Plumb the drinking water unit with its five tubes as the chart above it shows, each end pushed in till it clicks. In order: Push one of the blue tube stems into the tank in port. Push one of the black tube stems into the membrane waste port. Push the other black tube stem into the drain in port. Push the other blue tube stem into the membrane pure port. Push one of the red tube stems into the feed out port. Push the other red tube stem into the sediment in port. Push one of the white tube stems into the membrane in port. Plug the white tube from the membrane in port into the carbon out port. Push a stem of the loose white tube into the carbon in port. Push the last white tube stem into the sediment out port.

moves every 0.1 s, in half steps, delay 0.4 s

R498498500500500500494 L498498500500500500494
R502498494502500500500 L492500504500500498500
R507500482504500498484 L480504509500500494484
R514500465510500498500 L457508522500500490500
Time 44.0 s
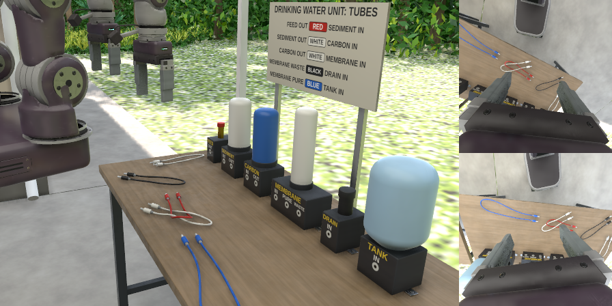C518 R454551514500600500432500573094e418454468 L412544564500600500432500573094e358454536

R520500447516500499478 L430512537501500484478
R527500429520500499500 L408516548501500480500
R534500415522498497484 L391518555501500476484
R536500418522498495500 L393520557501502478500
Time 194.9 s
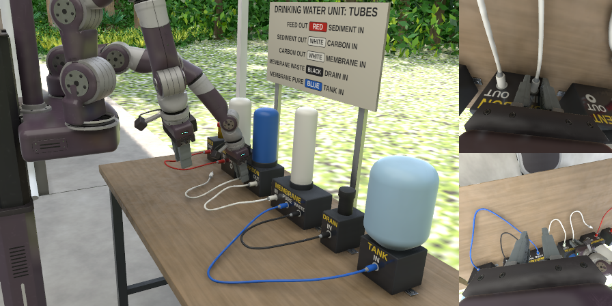C518 R471596523511595528453480586028e439476512 L515646621523597512456500590025e450543609

L455470522500468500500
L452488542500450500500
L453506558500438500497
L453514568500430500500
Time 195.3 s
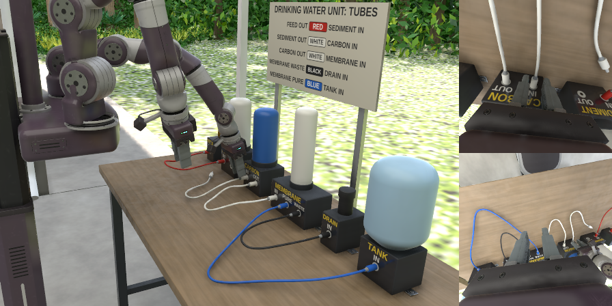C518 R471596523511595529453480586028e439476512 L510639619524596513454500589028e450533608

L453518572500428500500
L453522568500436500500
L453526562502446500500
L455528554502460500500
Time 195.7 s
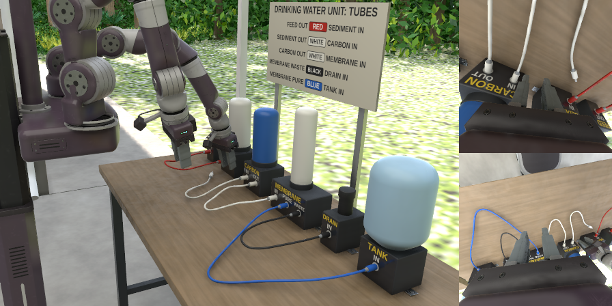C518 R471596523511595529453480586028e439476512 L501636627519596520427501568025e448526611

L464528542500476500500
L473524527500490500500
L483514515
L490506508
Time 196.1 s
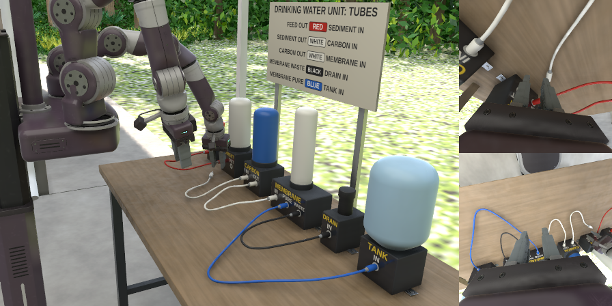C518 R471596523511595529453480586028e439476512 L491642642508596526403501526025e447530618

hold
hold
hold
hold
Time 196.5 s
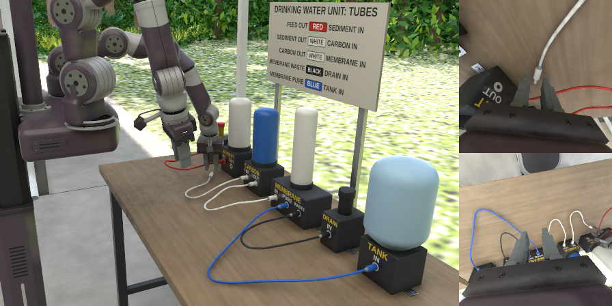C518 R471596523511595528453480586028e439476512 L485647648505596527401501515025e446534623

hold
L500498500
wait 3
L498500500504500500500
L498502498508500498500
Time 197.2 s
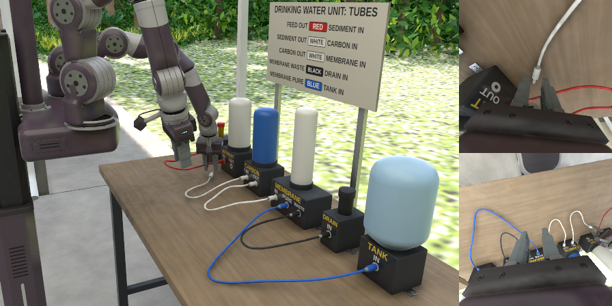C518 R471596523511595528453480586028e439476512 L485647649505596527401501515025e445534623

L498506496510502498500
L498506494510504498500
L498506496510502498500
L498506496512502499500
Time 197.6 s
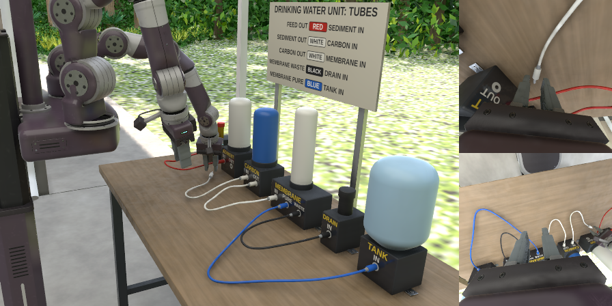C518 R471596523511595528453480586028e439476512 L485647649505596529401500515025e446534622

L498506496512502497500
L500504496510502496500
L498506496508502498500
L498510498
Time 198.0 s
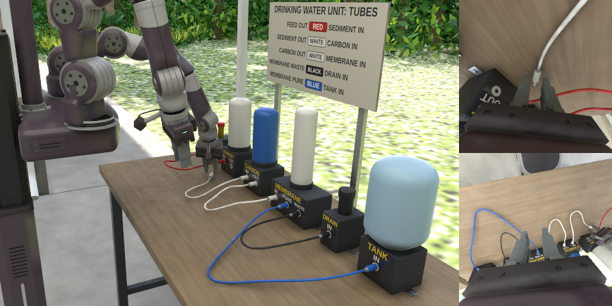C518 R471596523511595528453480586028e439476512 L485649648506593536401500517025e446537619

L498510500
L498508502
L498510502
L498510500
